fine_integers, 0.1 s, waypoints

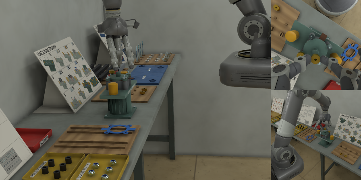R 566 168 219, 0 0 -100, -65 76 0, 20, tips 0 -24 176, 30 108 169, 0 20 178, -30 108 169. Base. Camera -161 1557 541, 41 -87 -27, -91 -41 -6
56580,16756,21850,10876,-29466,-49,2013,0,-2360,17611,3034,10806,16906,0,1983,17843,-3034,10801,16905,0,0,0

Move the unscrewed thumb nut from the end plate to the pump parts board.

59448,15190,22038,3697,-31197,-49,535,0,-1971,17502,3034,10810,16901,0,1357,17642,-3034,10803,16902,3,3,0
